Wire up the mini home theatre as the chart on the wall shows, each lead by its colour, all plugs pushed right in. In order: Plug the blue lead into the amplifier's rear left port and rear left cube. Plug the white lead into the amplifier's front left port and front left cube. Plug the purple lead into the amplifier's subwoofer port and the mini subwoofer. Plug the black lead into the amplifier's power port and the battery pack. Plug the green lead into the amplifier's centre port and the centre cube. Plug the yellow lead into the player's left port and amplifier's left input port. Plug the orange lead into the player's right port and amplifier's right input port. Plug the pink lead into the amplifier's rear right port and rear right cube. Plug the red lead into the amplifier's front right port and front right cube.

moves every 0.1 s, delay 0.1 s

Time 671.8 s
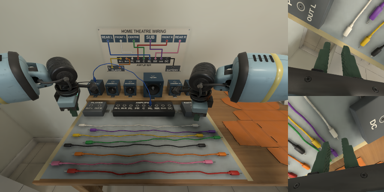C536 R561591331528596510525483595023e607522281 L422589335474596509523516404023e384528274 E500537

R504515500491491486500 L502518496492508514500
R502511500491491486500 L501514499492508514500
R500508500491491486500 L501509499492508515500
R500505500492492487500 L501505500493507514500
R500501501495495492500 L501502500495504508500
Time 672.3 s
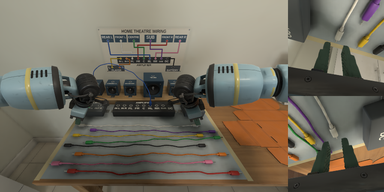C536 R563598331551586501505496600023e595524288 L423597332449586501504504400023e395530283 E500537

hold
hold
hold
R500506499 L499507500
R500512499500499500500 L499512500500501500500e501502501
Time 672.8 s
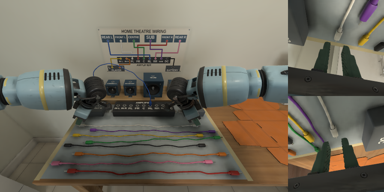C536 R563598331557582500500500600023e591525290 L424598332443582499501500400023e399530285 E500537

R501513500 L499513500
R500511500 L501511500
R500509500 L500510499
R500507500 L500507500
R500505500 L500504500
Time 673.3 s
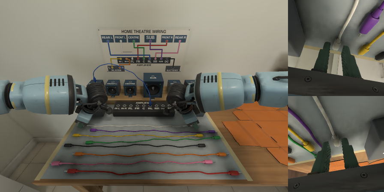C536 R563604331557582500499501600023e590528291 L423604332443582500500500400023e399533286 E500537

L500502500
hold
R500500500501500500477 L500500500500500500477
hold
hold
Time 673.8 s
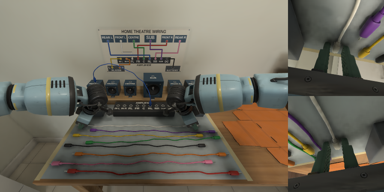C536 R563606331557582501499500600016e590529291 L423606332443582500500500400016e399534286 E500537

hold
R500499500
R500497500 L500498500
R499494500500500501500 L501495500501499499500
R497490500503503506500 L501491500504496494500
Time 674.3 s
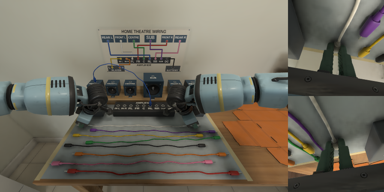C536 R563605331557582501499500600011e590528291 L423605332443582500500500400011e399534286 E500537

R495485500507507511500 L502488500506494489500
R491480499509509513500 L503483501507493486500
R487476499508509514500 L504479502507492486500
R482474500508509514500 L505474503507492486500
R478472501508509513500 L506471505508492487500
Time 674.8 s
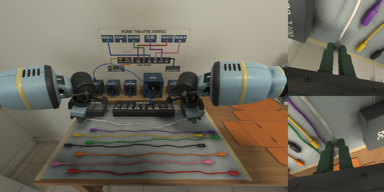C536 R559595331539592506514488598011e599524287 L425596333462592504514510401011e391531281 E500537

R473475501509509513500e503488494 L507469507508492487500
R469479501509509513500e499489496 L508470507507493486500e490490489
R466483501508508513500 L508470511507493486500
R464486501508508514500 L508471515507492486500
R464490502509509514500 L508474519507492486500
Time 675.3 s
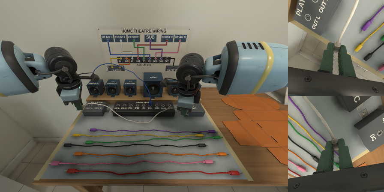C536 R542582331517597517535478591011e600518284 L430579338486598515532519407011e385525274 E500537

R463491502509509513500 L509476522508493487500
R462492501508508513500 L508479524508493487500
R462494502508508513500e491497503 L508481526508492486500
R462495502509509514500 L508483528508492486500
R462495503509509514500 L508485530508493486500
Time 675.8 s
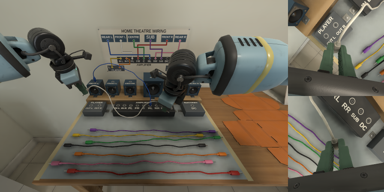C536 R521578332496595531555476580011e596517285 L434567351508596528550521416011e384525274 E500537

R462497504509508513500 L509488531508493486500
R462499505509508513500 L509491532508492486500
R462501507509509514500 L510496532507492486500
R463503510508509514500e480506508 L512500532507492486500e507507508
R466507514508508513500 L514505530508492487500
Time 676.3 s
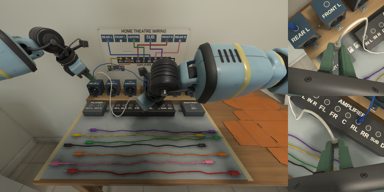C536 R500577335479585549574481565011e587519289 L439562368527586544567516427011e387528277 E500537

R469510516509508513500 L513509528508492487500
R474513518509509513500 L512511524508492486500
R480514518509509513500 L510511519508492486500
R487514516510509513500 L508510514508492486500
R492512513509509513500 L507509511508493487500
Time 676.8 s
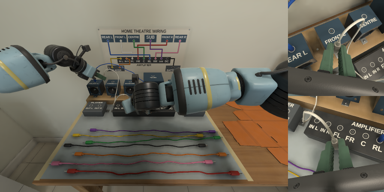C536 R485584343469569565586492550011e577528294 L446567382539569560580507440011e389536280 E500537

R495508509507507510500 L505507507507494489500
R498505506505505507500 L503504504505496492500
R499502502503503504500e498506501 L501501501502498496500
L501500500
hold
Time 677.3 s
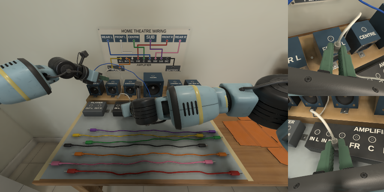C536 R483587347467557575592500540011e576537296 L448569384544557569585499447011e386541279 E500537

hold
hold
hold
hold
R499501511 L503501510501500500500
R498501521 L506501519
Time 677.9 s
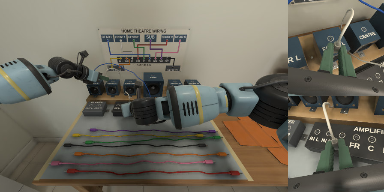C536 R483587347467557575592500540011e576537296 L448569385544557569585500447011e387541279 E500537

R498502524e493501501 L507503523
R498502522e492501501 L507502522501500499500
R498503515e494504501 L505503515
R499505507e496505501 L502505507
R500506502e500503500 L500506502
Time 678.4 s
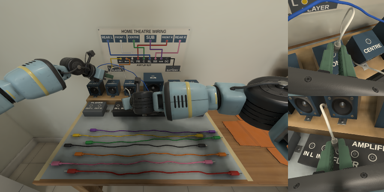C536 R482589358467558575592500540011e573538296 L451571395544556570585500447011e396544285 E500537

R500506501 L499505501
hold
hold
L501500499
hold
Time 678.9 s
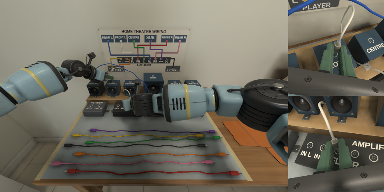C536 R482591359467558575592500540011e572540296 L451573396544556570585500447011e397545286 E500537

L500500500
hold
R500502499 L500502500
R499504499 L500504500
R499505499 L499505501
R500506500 L499506501
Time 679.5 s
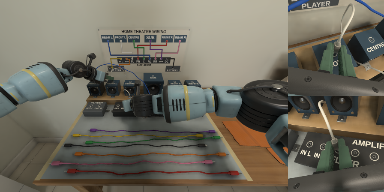C536 R481592358467558575592500540011e572541296 L451574396544556570585500447011e397545286 E500537

R500511500 L500511500
R500516500 L500517501
R500519500 L500520501
R500521500 L500521501
R500518500 L500521501
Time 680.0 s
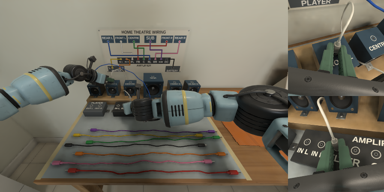C536 R481595359467555576592500540011e572544297 L451577396545554572585500447011e396548286 E500537

R500516500 L499516501
R500510500e499496500 L499510501496500502500
R500503500 L499504501
R500501500 L499501501
R500500500 L499500500
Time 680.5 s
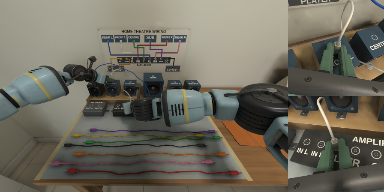C536 R481595358467557575592500540011e572543297 L451577396544555571585500447011e397547286 E500537

R500499500
hold
hold
R500499500500500500510 L499500500500500500510
R500500500500500500504 L499500500500500500504
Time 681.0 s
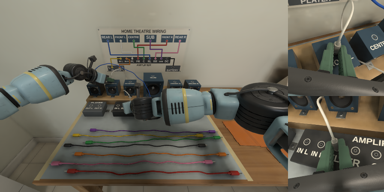C536 R481595358467557575592500540011e572543296 L451577395544556570585500447011e397547286 E500537

hold
hold
R500500500500500500504 L501500500500500500504
hold
hold
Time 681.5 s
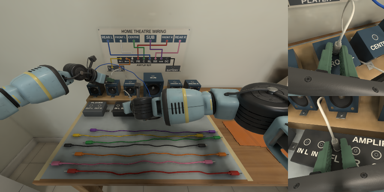C536 R481594359467557575592500540019e572543297 L451577396544556570585500447015e397547286 E500537

hold
hold
hold
R501499498 L499500499
R502498496 L498499498
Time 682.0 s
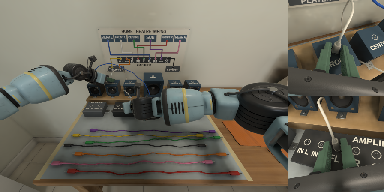C536 R481594358467557575592500540019e572542297 L451577395544556570585500447019e397547286 E500537

R505494492 L497496495
R508490486 L495493492
R513487481498498497500 L493491487498502504500
R519485477494494491500e519471494 L491489483495505510500e494494497
R525484474491492488504e521464491 L489488478493507513504e493480495
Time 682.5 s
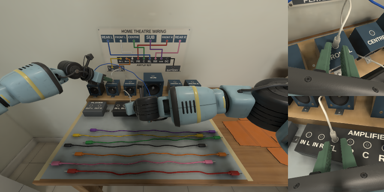C536 R487590351467560573590498543019e577539296 L448574391543559568583502445019e393545283 E500537

R529485474491491487500e523466489 L488488473492508514500e491472493
R533489475490491486500 L487486470492508515500
R535490476490491486500 L488488468492508515500
R537493478490490486500 L488491468492508515500
R538495481490491486500e523482485 L490494466491508514500
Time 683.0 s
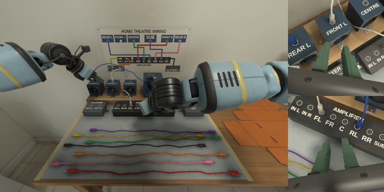C536 R504583338474579556580484558023e590522289 L442567375533578553572515433023e388534279 E500537

R540497484490491486500e521485485 L492498465491508514500
R541499486490491486500e521490486 L494502465491508515500
R542500488490491486500e519495488 L496507466492508515500
R543501490490491486500e517497489 L498510467492508515500
R543503491490491486500e516497489 L499514467491508515500
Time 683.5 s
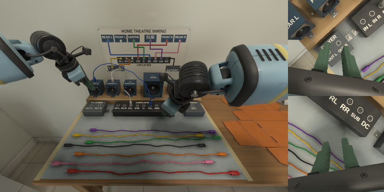C536 R527581330489592538563477574023e602516282 L438567356516592536556521420023e385527275 E500537

R543503492491491486500e513497490 L501516469491508514500
R542504493491491486500 L502518470492508514500
R543504494490492486500 L503519471492508515500
R543505495490492486500 L503521472491508515500
R542507495491491486500 L503523474492508514500e510496507
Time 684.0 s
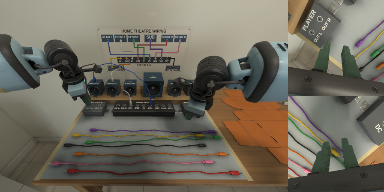C536 R550583326509597520543478588023e611515276 L439577339493598520537521409023e386525275 E500537

R541509495491491486500 L502525476492508514500e511498508
R541511494491491486500e508510498 L502526478492508514500
R539514495491492486500e507513500 L502526482491508514500
R536518496491492486500 L502524488492508515500
R528520497491491486500 L501521492492508514500
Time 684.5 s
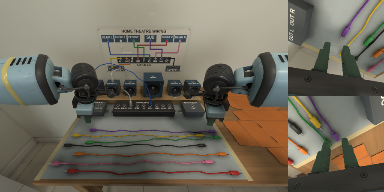C536 R573589323532594507522485596023e615519274 L440590328469595508518514403023e392525280 E500537

R518520498491491486500 L501517496492508514500
R509517499491491486500 L500512499492507514500
R504512500491491486500 L501508499492507514500
R501507500493493489500 L501504500494506511500
L500501500
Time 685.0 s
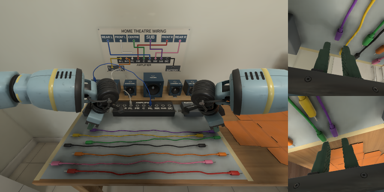C536 R580598322555583499503499600023e609523280 L440598326445584500501501400023e406528288 E500537

L500500499500501501500
hold
L500500500500500500500
R500503500 L500504501
R500508500500499500500 L499510500500501500500
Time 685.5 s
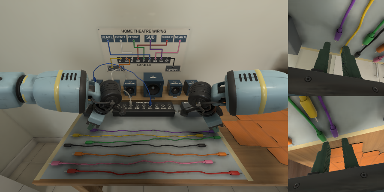C536 R580598323557582499502500600023e607523282 L440598326443582500500500400023e408528289 E500537

R500511500 L499513500
R500512500 L500512500
R500510500 L500510500
R500508500 L500508500
R500506500 L500506500
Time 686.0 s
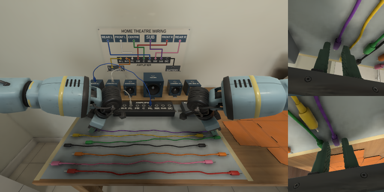C536 R580604322557582499501500600023e606526283 L440604326443582501499500400023e408531290 E500537

L500504500
R500501501
hold
R500500500
R500500500500500500477 L500500500500500500477
hold
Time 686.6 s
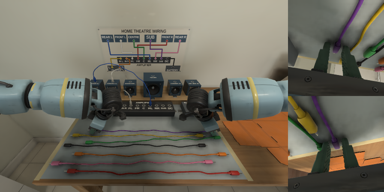C536 R580605323557582499501500600023e606527283 L440605326443582501499500400023e408533290 E500537

hold
hold
L500499500
R500498500 L501496500
R499496500501500501500 L502492500500499499500
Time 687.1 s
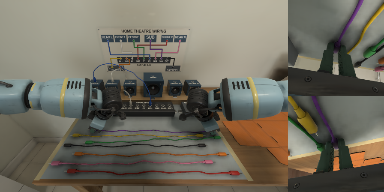C536 R580605323557582499501500600011e606527283 L440605326443582501499500400011e408532290 E500537

R499493500504503505500 L503485501503497494500
R498490500507507510500 L505478502506494489500
R496486499508509513500 L508470502507492487500
R494483500509509514500e519492483 L511465504507492486500e485483489
R492480501509509514500 L514463506507492486500e488482489
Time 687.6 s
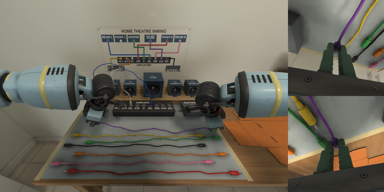C536 R579600323544590503512491599011e613525278 L443593327457590504509508401011e403528287 E500537

R489477501508508513500 L516463508507492486500
R486476501508508513500 L518464510507492486500
R484475503509509513500 L521466512507492486500
R480478504508509513500 L523470516507492487500
R477480505508508513500 L526473518508493487500
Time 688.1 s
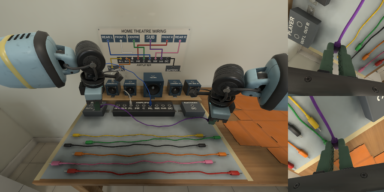C536 R571587324521597514532480593011e621521270 L453574332481597512528517405011e399520283 E500537

R475483506509508514500 L528476520508493486500
R473486507509509514500e500496498 L529477522507492486500
R472489508509509513500 L530480523507492486500
R471491508509508513500 L530482524508492486500
R471493509509508513500 L530484525508492486500e513498505
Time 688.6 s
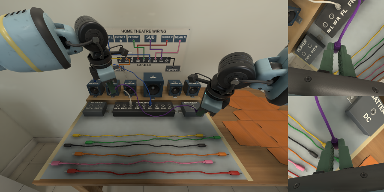C536 R556579327500596528552476582011e621520269 L469561344504597525546521414011e405518285 E500537

R470494510509508513500 L531484525508493486500e514498505
R470497512509508514500 L532486525508493486500
R472501514508509514500 L531488526508492486500
R474505516508509513500 L531490528508492486500
R476508518509508513500e493507509 L532493529508492486500
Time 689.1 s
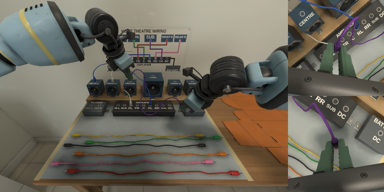C536 R540577333482588544571480568011e619522272 L486553359524588541563518425011e413518288 E500537

R480511519510508513500e495510508 L532497530508492486500
R484512519510509513500e497517508 L531499531508492486500
R488513516509509513500e498520507 L529505531507492486500
R491512514509508513500 L526510529508492486500
R493510512509508513500 L520513525508492486500
